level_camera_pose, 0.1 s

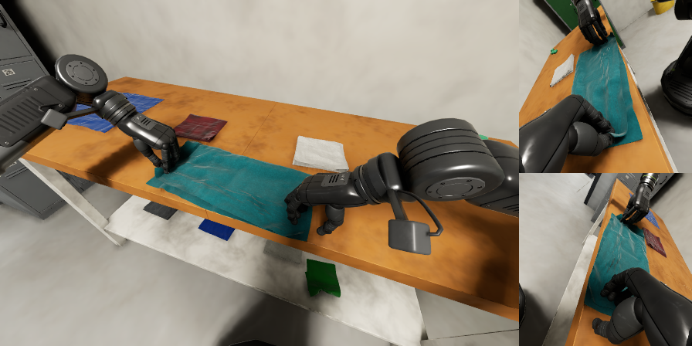R 112 315 189, 2 100 -2, -86 3 52, 38, tips 15 22 124, 21 74 126, 4 75 124, -12 72 122, -28 71 109. L -231 316 343, 0 100 0, -100 0 8, 0, tips 15 -41 125, 22 -51 126, 3 -47 126, -12 -47 121, -27 -49 110. Head -10 30. Camera 1212, 3 69 73, 100 -4 0
R528579297502600498414503552038t500500500i500500500m500500500r500500500l500500500 L442579336500600500400500508000t500500500i500500500m500500500r500500500l500500500 E500500

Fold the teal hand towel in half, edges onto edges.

R528579297502600498414503552036t500499500i500496499m500498501r500502500l500503500 Lt504467483i497521490m502509495 E499500
